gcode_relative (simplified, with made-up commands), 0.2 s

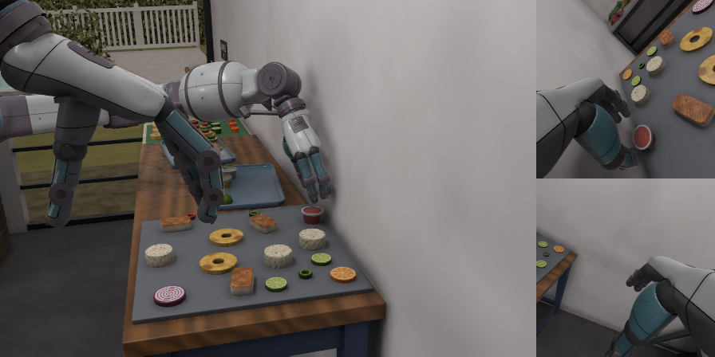R 583 -329 312, 1 0 -100, 100 0 1, 119, tips 21 -14 152, 30 130 154, 6 130 155. L 860 269 95, 24 4 -97, -18 98 0, 62, tips 21 -17 153, 34 -99 155, 9 -99 155. Camera 679 -805 496, 7 94 -33, 100 -9 -3

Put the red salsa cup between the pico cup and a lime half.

T1 G91 G1 X0.0 Y-0.1 Z0.0
T2 G91 G1 X1.8 Y-1.5 Z-16.2 A0.2 B-0.1 C-0.4 S62.0
